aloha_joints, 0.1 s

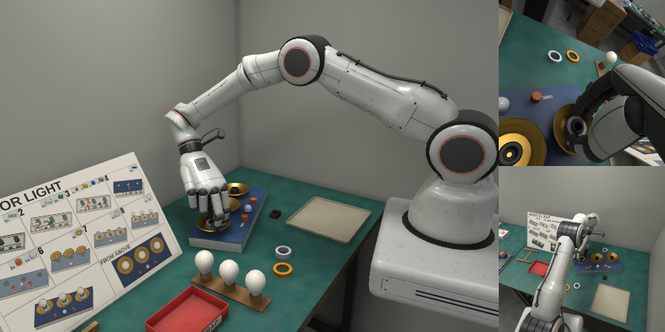R joints 7 60 62 -20 112 168, 630 -20 63, -1 0 -100, -81 59 0, 34, tips 21 36 177, 34 90 178, 9 92 178, -14 59 84, -31 58 76. Torso joints 576. Base. Camera 151 775 594, 39 -84 -37, -91 -41 -1
[0.115, 1.050, 1.077, -0.343, 1.952, 2.937, 0.25, 0.021, 0.036, 0.177, 0.034, 0.090, 0.178, 0.009, 0.092, 0.178, -0.014, 0.059, 0.084, -0.031, 0.058, 0.076, 0.576, 0.000, 0.000, 0.000]

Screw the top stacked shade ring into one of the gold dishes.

[0.107, 1.052, 1.067, -0.378, 1.979, 2.886, 0.27, 0.021, 0.035, 0.177, 0.034, 0.093, 0.178, 0.009, 0.094, 0.178, -0.014, 0.059, 0.083, -0.031, 0.058, 0.075, 0.576, 0.000, 0.000, -0.001]
